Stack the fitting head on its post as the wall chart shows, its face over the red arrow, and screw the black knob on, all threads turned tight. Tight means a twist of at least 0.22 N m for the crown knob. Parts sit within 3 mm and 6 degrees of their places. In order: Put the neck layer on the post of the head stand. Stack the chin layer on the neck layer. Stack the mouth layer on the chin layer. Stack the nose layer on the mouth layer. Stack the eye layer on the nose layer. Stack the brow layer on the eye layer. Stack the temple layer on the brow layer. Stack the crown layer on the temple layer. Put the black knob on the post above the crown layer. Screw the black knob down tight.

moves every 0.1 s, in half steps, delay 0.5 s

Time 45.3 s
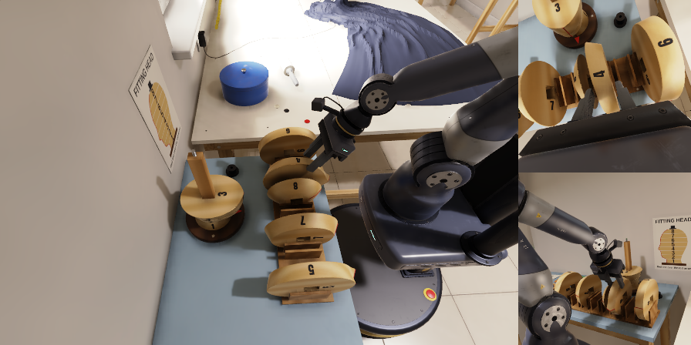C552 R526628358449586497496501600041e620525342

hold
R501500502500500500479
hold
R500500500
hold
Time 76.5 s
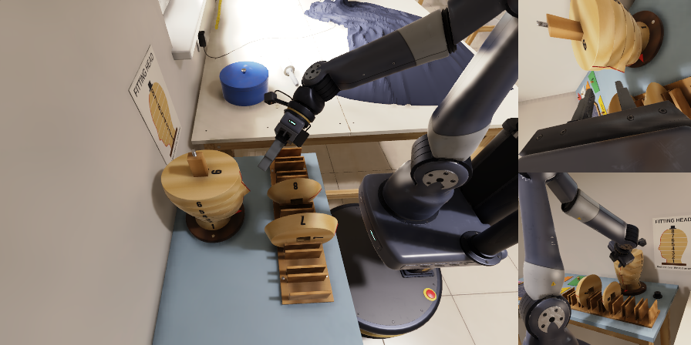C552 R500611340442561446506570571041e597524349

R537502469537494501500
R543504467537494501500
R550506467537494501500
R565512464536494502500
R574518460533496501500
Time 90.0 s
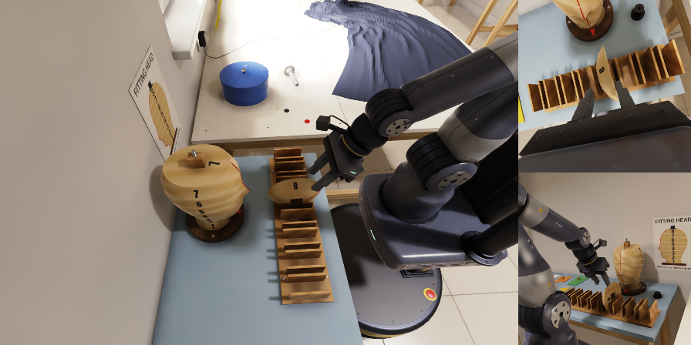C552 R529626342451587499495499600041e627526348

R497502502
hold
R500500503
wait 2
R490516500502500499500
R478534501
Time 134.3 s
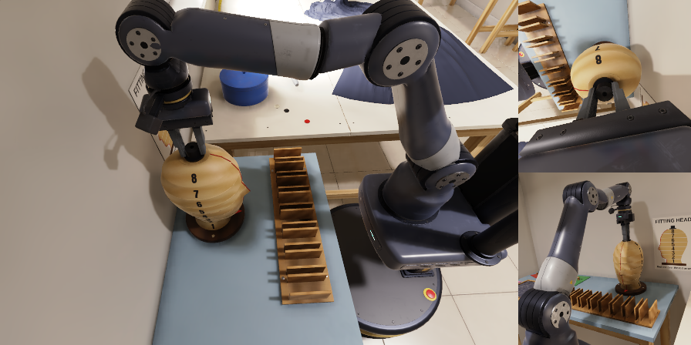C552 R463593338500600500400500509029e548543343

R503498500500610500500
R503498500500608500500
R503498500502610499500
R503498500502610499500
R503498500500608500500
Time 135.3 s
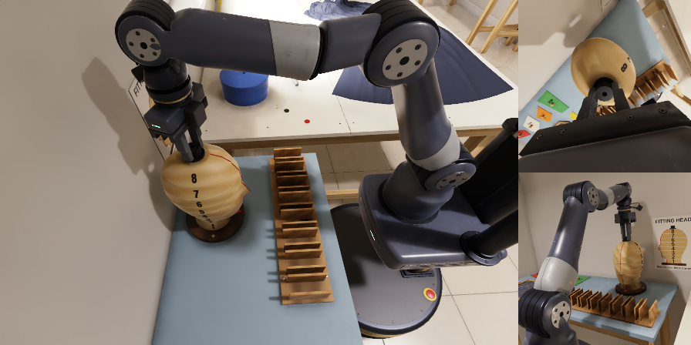C552 R463593338500600500556500583029e548543343

R503498500500608500500
R503498500502608499500
R503498500502610499500
R503498500500610500500
R503498500500610500500
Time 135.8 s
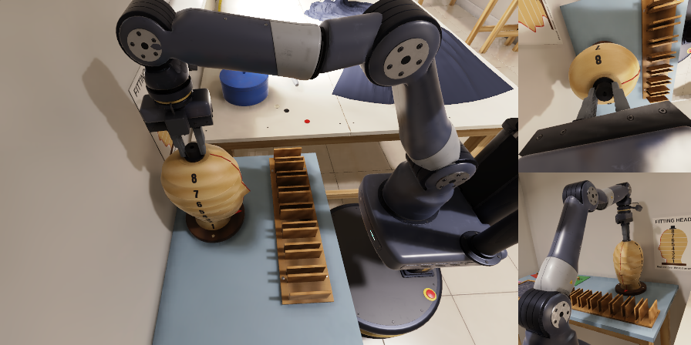C552 R463593338499600500600501492029e548543343

R503498500500586500500
R503498500500540500500
hold
hold
R503498500500500500510
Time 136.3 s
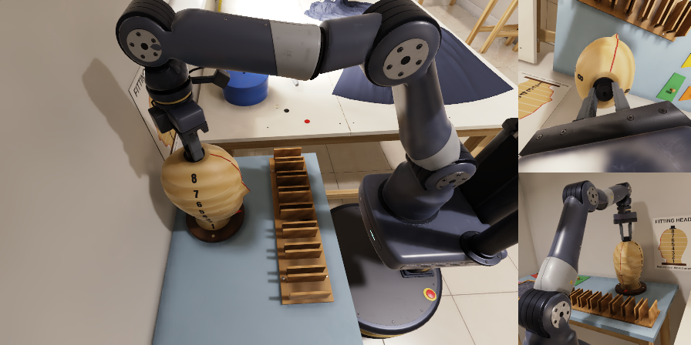C552 R463593338500600500544500410029e548543343

R503498500500500500509
hold
hold
R501498502500492500500
R501498502500454500500
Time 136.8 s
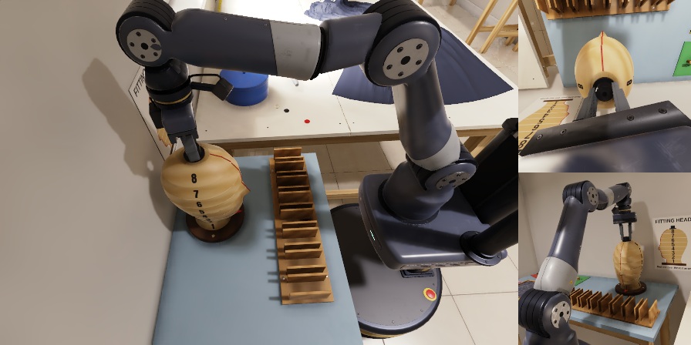C552 R463593338500600500527500404030e548543343

R501500502500416500500
R503498500500398500500
R503498500498394501500
R503498500498394501500
R502498503500396500500
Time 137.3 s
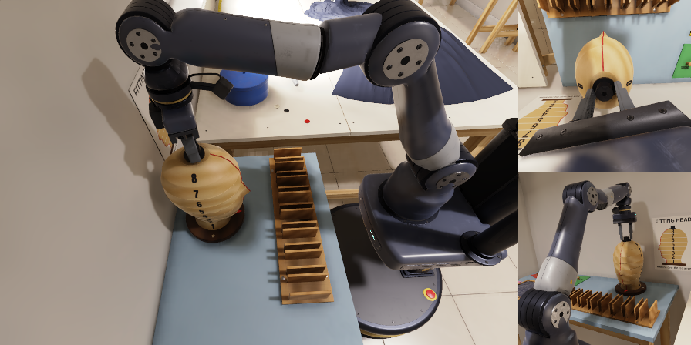C552 R463593338500600500541500409038e548543343

R501498502500394500500
R503500500500394500500
R503500500500394500500
R503498500499394498500
R501498502499394498500
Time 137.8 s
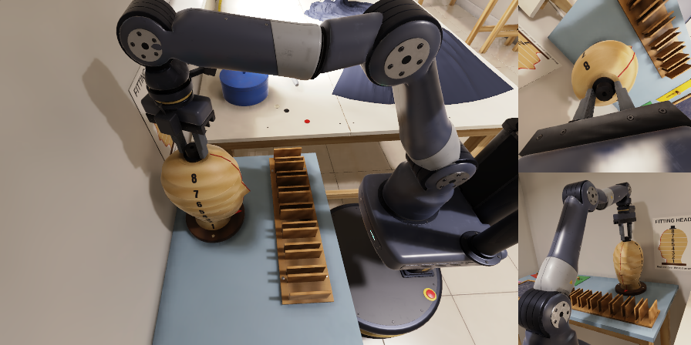C552 R463593338499600500599501485038e548543343

R501498502498392501500
R503498500498394501500
R503498500500394500500
R501498502500394500500
R501498502500394500500
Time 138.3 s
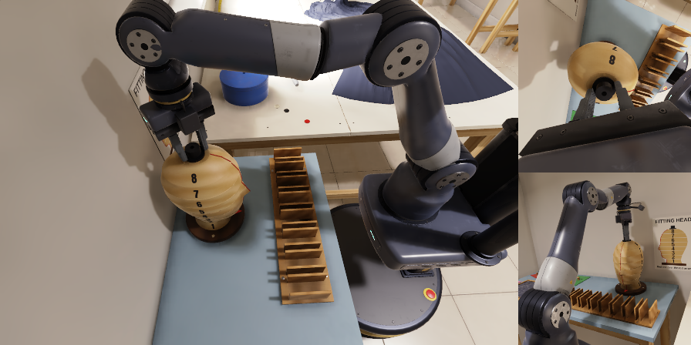C552 R463593338500600500565500576038e548543343

R503498500500394500500
R503500500500392500500
R501498502500394500500
R501498502500394500500
R503498500498394501500
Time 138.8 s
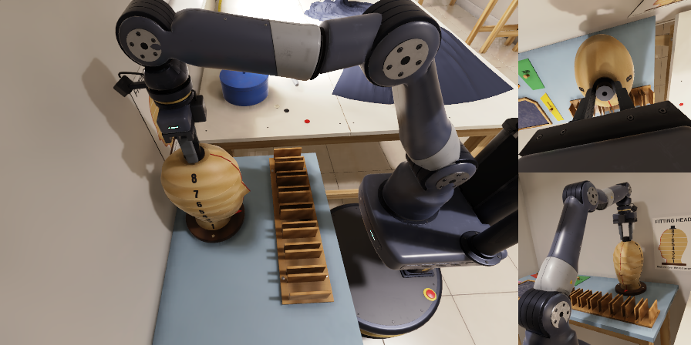C552 R463593338500600500470500596038e548543343

R503498500498394501500
R503498500500394500500
R501500502500396500500
R501500502500394500500
R501498502500392500500
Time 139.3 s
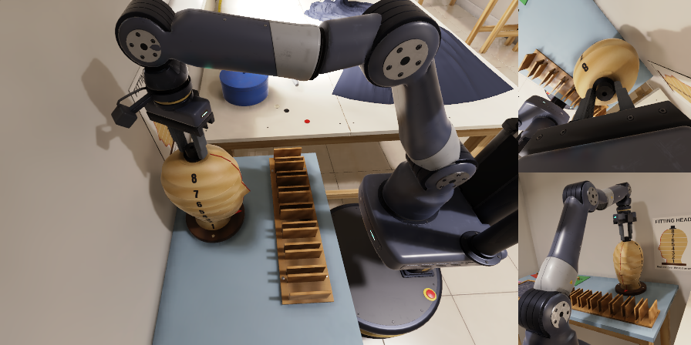C552 R463593338499600500403499525038e548543343

R503498500500394500500
R503498500500402500500
R503498500500438500500
hold
hold
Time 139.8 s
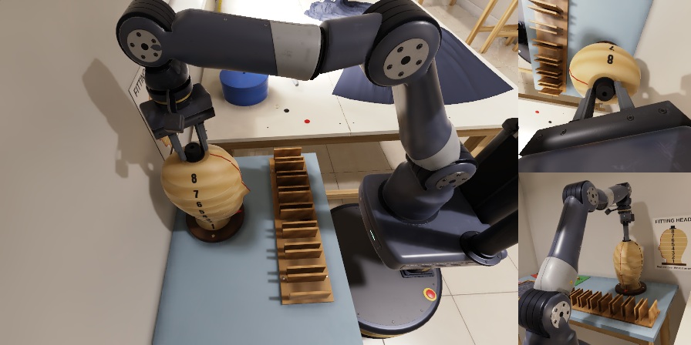C552 R463593338500600500428500431038e548543343

R501498502500500500482
hold
hold
hold
R503498500498508501500
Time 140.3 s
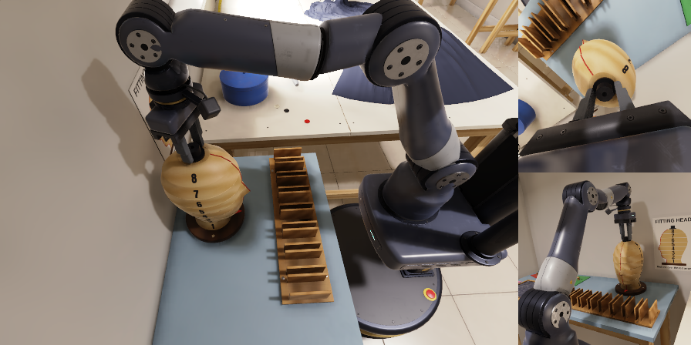C552 R463593338500600501467500406038e548543343

R503498500498546501500
R503498500500584500500
R503498500500602500500
R503498500500606500500
R503498500500606500500
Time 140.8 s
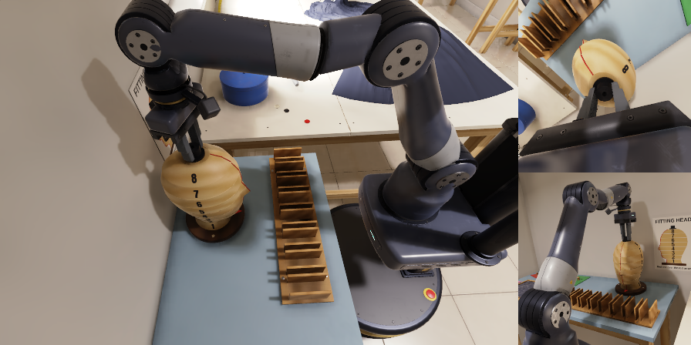C552 R463593338500600500465500406029e548543343

R503498500500608500500
R503498500500608500500
R503498500502606499500
R503498500502606499500
R503498500502606499500
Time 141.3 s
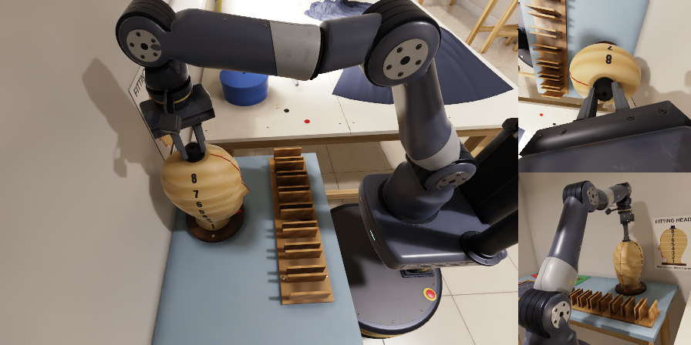C552 R463593338500600500404500471028e548543343

R503498500502608499500
R503498500502606499500
R503498500500606500500
R503498500500606500500
R503498500502606499500
